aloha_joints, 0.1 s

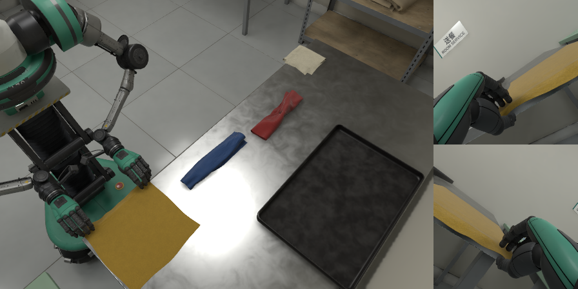R joints 27 44 -81 108 -58 -70 109, 447 -115 0, 71 -1 -70, 70 0 71, 17, tips 15 32 124, 21 64 126, 4 65 126, -12 61 122, -28 63 109. L joints 22 42 -75 107 -61 -66 108, 450 101 0, 71 -2 -70, -70 -1 -71, 19, tips 15 -30 124, 21 -64 126, 4 -65 126, -13 -62 122, -27 -64 110. Torso joints 291. Base. Camera 1024 -128 1042, -39 42 -82, 74 67 0
[0.380, 0.733, -1.305, 1.865, -1.062, -1.150, 1.881, 0.20, 0.015, -0.030, 0.124, 0.021, -0.064, 0.126, 0.004, -0.065, 0.126, -0.013, -0.062, 0.122, -0.027, -0.064, 0.110, 0.464, 0.777, -1.408, 1.883, -1.019, -1.218, 1.896, 0.18, 0.015, 0.032, 0.124, 0.021, 0.064, 0.126, 0.004, 0.065, 0.126, -0.012, 0.061, 0.122, -0.028, 0.063, 0.109, 0.291, 0.000, 0.000, 0.000]

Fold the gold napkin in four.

[0.378, 0.736, -1.303, 1.874, -1.057, -1.152, 1.876, 0.10, 0.015, -0.034, 0.124, 0.021, -0.057, 0.125, 0.004, -0.059, 0.125, -0.013, -0.058, 0.122, -0.027, -0.060, 0.110, 0.462, 0.780, -1.407, 1.891, -1.015, -1.220, 1.890, 0.06, 0.016, 0.040, 0.122, 0.021, 0.057, 0.124, 0.004, 0.061, 0.124, -0.012, 0.057, 0.122, -0.028, 0.059, 0.109, 0.291, 0.000, 0.000, 0.000]
